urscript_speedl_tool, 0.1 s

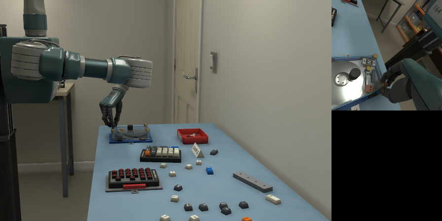R -210 343 1425, 2 100 -1, -59 0 -81, 7, tips 15 36 124, 24 58 126, 6 58 125, -10 41 57, -22 42 51. Base. Camera 1246, 0 20 98, 100 -1 0

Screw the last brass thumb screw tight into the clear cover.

speedl(in_tool([0.003, 0.004, 0.000, -0.01, -0.04, 1.99]), a=5)
rq_move(255)
set_thumb([0.000, 0.000, 0.000])
set_index([0.000, 0.000, 0.000])
set_middle([0.000, 0.000, 0.000])
set_ring([0.000, 0.000, 0.000])
set_little([0.000, 0.000, 0.000])
set_base([0.000, 0.000, 0.00])
